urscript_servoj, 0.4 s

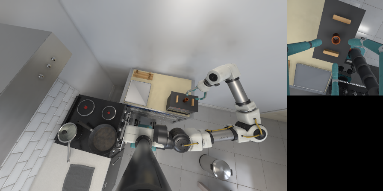R joints 114 78 -91 111 -77 109 53, 376 -356 400, 1 0 -100, -95 30 -1, 69, tips 0 -41 199, 35 20 200, -36 21 200. Torso joints 493. Camera 30 -3 1133, 36 6 -93, 14 -99 -1
servoj([1.9941, 1.3580, -1.5800, 1.9453, -1.3426, 1.9088, 0.9259])
rq_move(154)
set_thumb([0.000, -0.041, 0.199])
set_index([0.035, 0.020, 0.200])
set_middle([-0.036, 0.021, 0.200])
set_torso([0.493])

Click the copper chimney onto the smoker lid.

servoj([2.0016, 1.3481, -1.5707, 1.9344, -1.3340, 1.9264, 0.9284])
rq_move(153)
set_index([0.036, 0.021, 0.200])
